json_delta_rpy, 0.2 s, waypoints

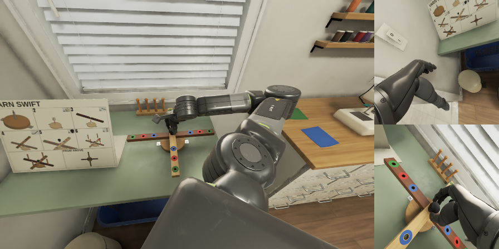R 303 -443 923, 0 0 -100, 83 -56 0, 29, tips 15 25 124, 23 69 125, 6 69 125, -10 41 65, -22 39 59. L 399 296 1042, 0 0 -100, -91 42 0, 96, tips 15 12 123, 21 -106 124, 4 -106 125, -13 -107 122, -28 -104 102. Base. Head -62 43. Camera 49 -74 1384, 31 -65 -69, -89 -46 4

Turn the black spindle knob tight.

{"right": {"position": {"x": 0.6, "y": 0.3, "z": -0.7}, "rotation": {"roll": 0.1, "pitch": -0.1, "yaw": -21.5}, "grip": 0.16, "thumb": {"thumb_x": 1.5, "thumb_y": 13.3, "thumb_z": -2.9}, "index": {"index_x": -0.9, "index_y": -8.6, "index_z": -1.4}, "middle": {"middle_x": -0.5, "middle_y": -7.0, "middle_z": -1.8}, "ring": {"ring_x": 0.0, "ring_y": -0.1, "ring_z": 0.0}, "little": {"little_x": 0.7, "little_y": -0.4, "little_z": -0.2}}, "left": {"position": {"x": 0.1, "y": 0.1, "z": -0.1}, "rotation": {"roll": 0.0, "pitch": 0.1, "yaw": 0.0}}, "base": {"forward": 0.2, "left": 0.0, "turn_left": 0.0}}
